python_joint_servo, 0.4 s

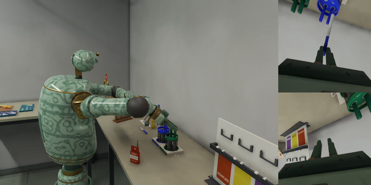R joints 116 57 -118 128 67 -99 -46, 534 -310 1059, 74 -32 -60, 40 92 0, 21. L joints 84 15 -85 112 44 -107 -55, 559 -28 1093, 92 -16 -35, 12 98 -13, 10. Torso joints 330. Base. Camera -71 -1351 1540, 34 91 -23, 94 -35 1
right.servo_j([2.032, 0.995, -2.059, 2.234, 1.176, -1.729, -0.804])
right.gripper.move(0.021)
left.servo_j([1.467, 0.262, -1.483, 1.952, 0.762, -1.865, -0.964])
left.gripper.move(0.010)
torso.move(0.330)
base.move(0.000, 0.000, 0.000)

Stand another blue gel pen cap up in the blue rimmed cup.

right.servo_j([2.032, 0.996, -2.059, 2.233, 1.175, -1.726, -0.805])
left.servo_j([1.464, 0.178, -1.591, 1.850, 0.618, -1.843, -0.999])
left.gripper.move(0.008)
